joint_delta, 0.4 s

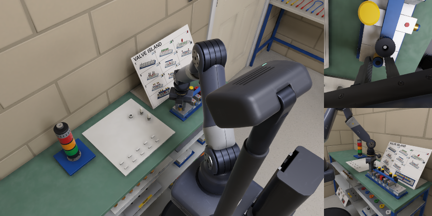R joints 27 41 97 -2 40 33, 434 -197 855, 1 -3 -100, -86 -52 1, 26. Torso joints 498. Base. Camera -132 506 1904, 46 -46 -76, -71 -71 0

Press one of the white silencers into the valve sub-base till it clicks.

R465425473506608495500 B500500500
